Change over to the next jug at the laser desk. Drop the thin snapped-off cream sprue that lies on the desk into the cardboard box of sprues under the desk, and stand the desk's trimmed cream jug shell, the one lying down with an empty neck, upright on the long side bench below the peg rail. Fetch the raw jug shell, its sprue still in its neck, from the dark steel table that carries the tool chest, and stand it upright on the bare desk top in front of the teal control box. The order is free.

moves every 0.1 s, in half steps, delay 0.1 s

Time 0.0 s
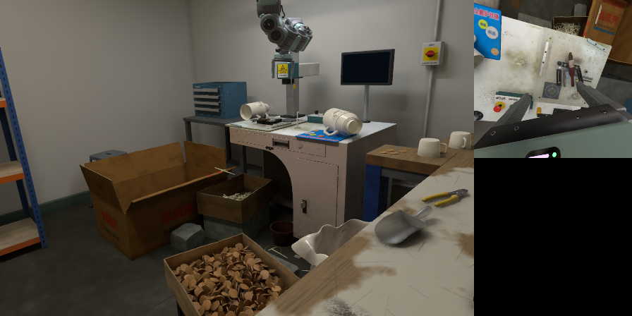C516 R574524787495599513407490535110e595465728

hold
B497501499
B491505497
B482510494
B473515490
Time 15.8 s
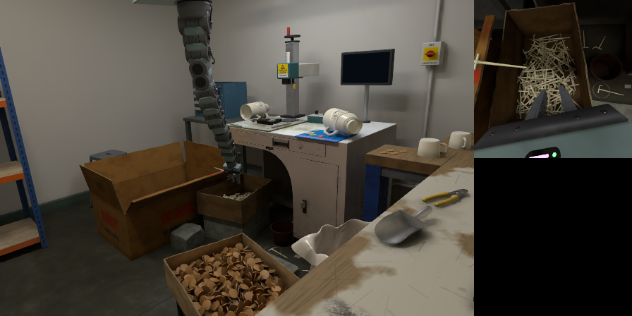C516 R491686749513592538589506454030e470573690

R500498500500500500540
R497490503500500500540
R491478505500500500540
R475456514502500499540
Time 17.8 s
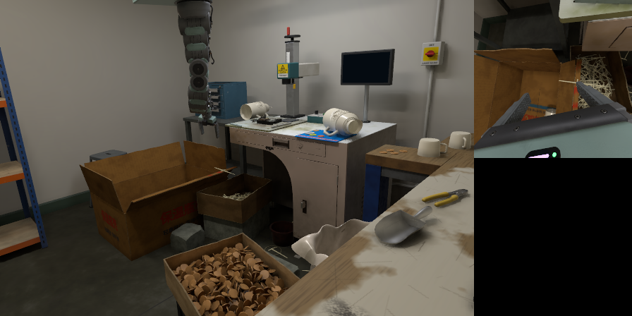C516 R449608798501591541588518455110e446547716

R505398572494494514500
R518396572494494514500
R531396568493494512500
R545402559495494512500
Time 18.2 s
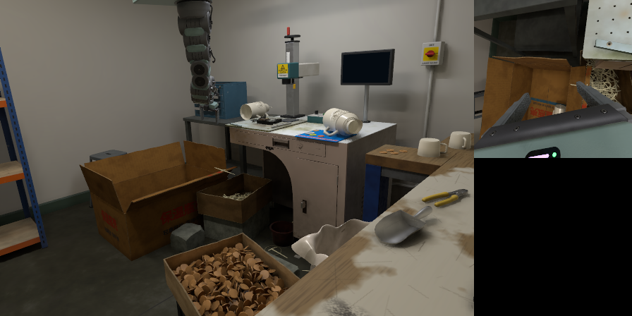C516 R452584815490592537587526458110e454531736

R558410553497496511500
R559430536497496509500
R549450523
R526476511
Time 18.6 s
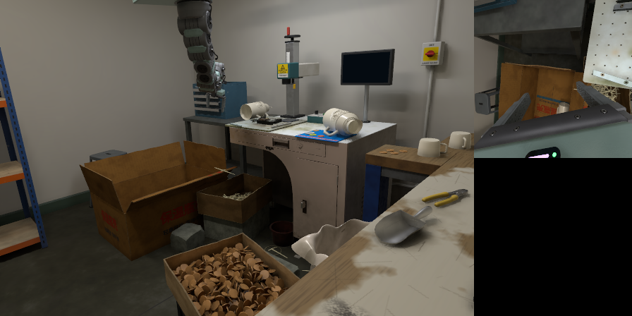C516 R463568824484592535587530460110e467518747

hold
R500498500501500502500
hold
hold
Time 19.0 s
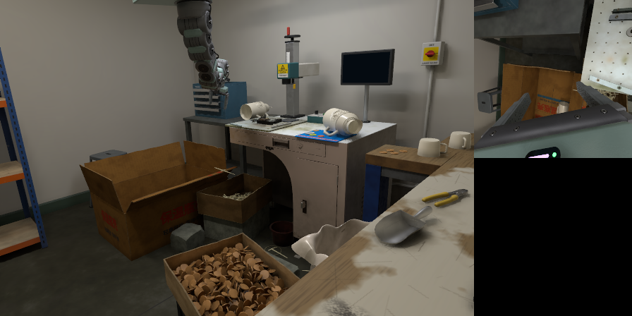C516 R464567824483592535586531460110e468517747

hold
B502502499
B506507497
B511513495
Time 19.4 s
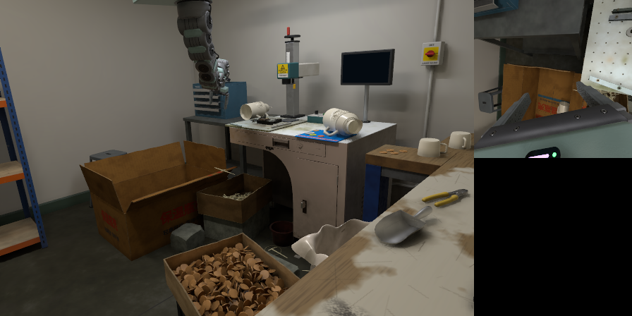C516 R465568825483592535586531460110e469517749

B516519494
B520524492
B524529489
R501500502 B527533487
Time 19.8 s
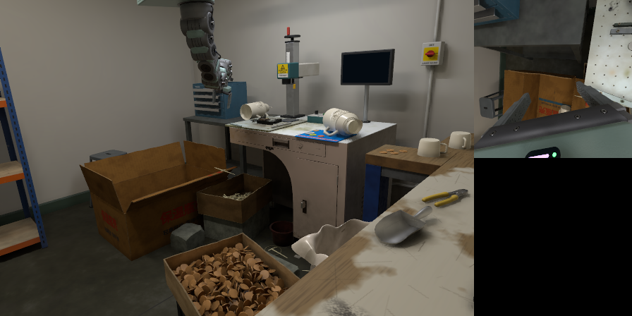C516 R472568837484592535585531458110e474517761

B531537486
B534541485
B537544484
B540547483
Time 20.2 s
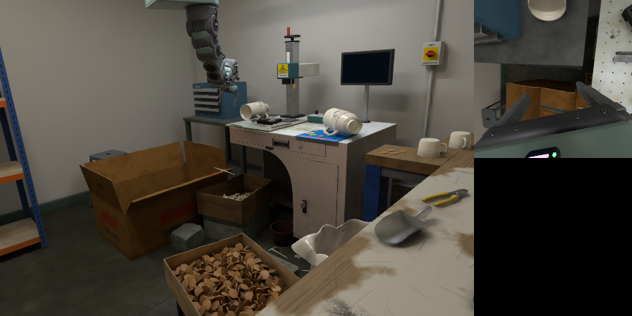C516 R486568862486592536583531453110e483517782

B542549482
B543551481
B544553480
B545554480
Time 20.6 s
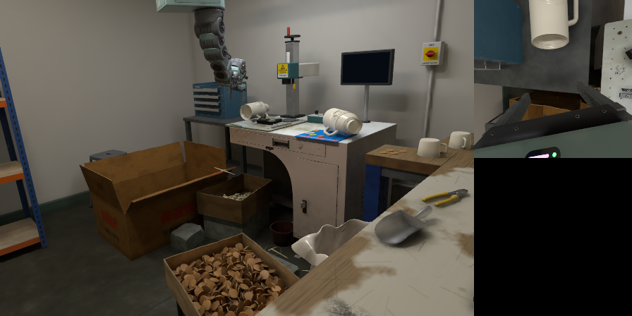C516 R502568885487592537580531449110e496517808

B545553480
B545553480
B544552481
B543551481
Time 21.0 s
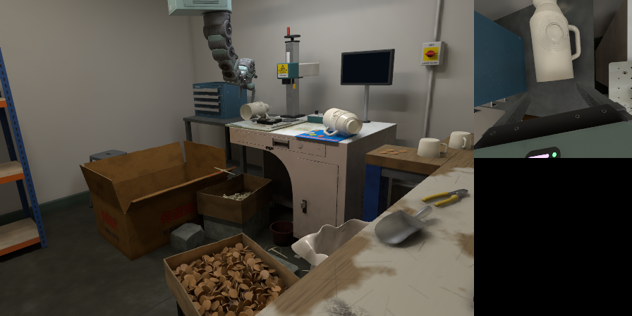C516 R521567911490592538577531444110e511517835

B541549482
B539546483
B536543484
B533540485
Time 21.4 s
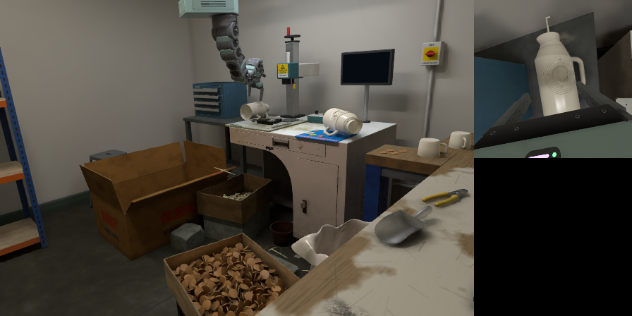C516 R540567933492592538574531440110e525517857

B530536487
B527532488
B523527490
B518522492
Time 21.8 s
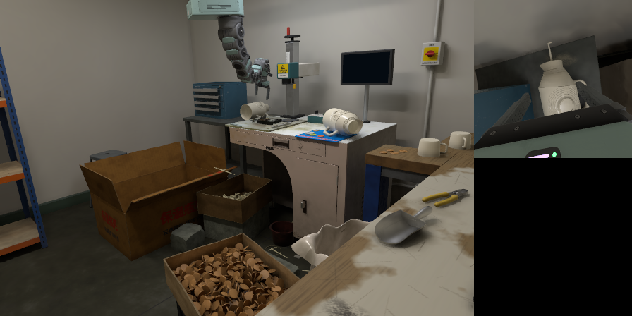C516 R554567947493592538571531437110e536517873

B513516494
B509511496
B505506498
hold
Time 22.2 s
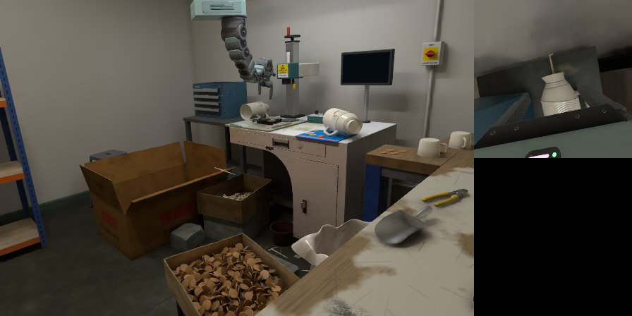C516 R559567953494592538571531436110e540517878

hold
hold
hold
R500528506
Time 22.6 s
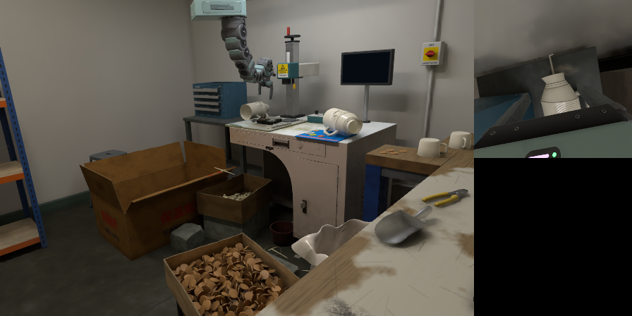C516 R559567952494592538571531436110e540517878

R498560513
R497590524498498501500
R495608533
R494600535
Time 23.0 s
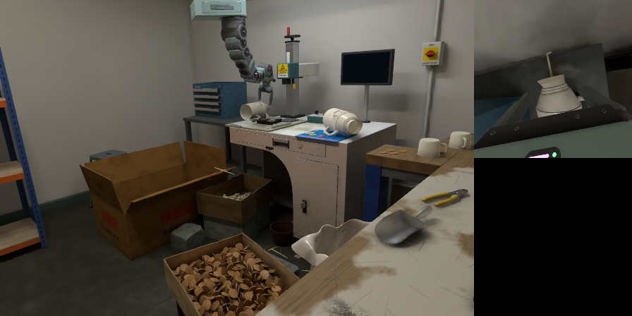C516 R558588959493593537571531437110e541521881

R492584528
R494556521
R498532515504500499460
R497518505502500499460
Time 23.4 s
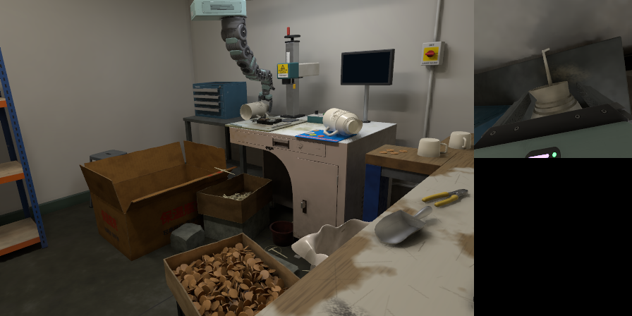C516 R557598963493592537571531437110e543521884

R498508499500500500460
hold
hold
R498500501500500500460
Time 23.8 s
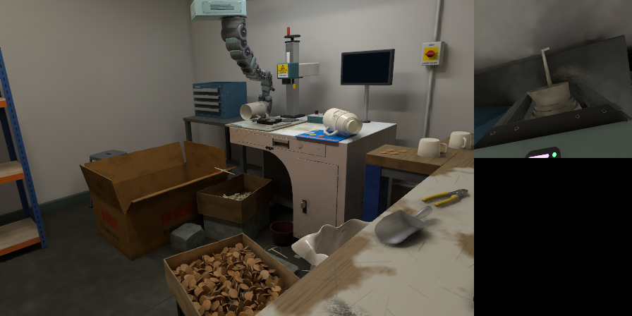C516 R557599963493592537571531437096e543521884

R498500501500500500460
R500500500500500500460
R499502498500500500490
R499502498500500500490
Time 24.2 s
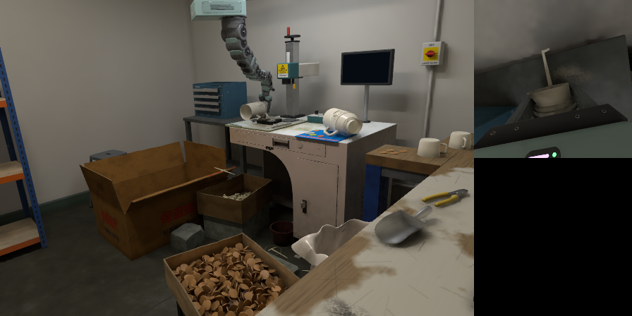C516 R557599963493592538571531437077e542521884

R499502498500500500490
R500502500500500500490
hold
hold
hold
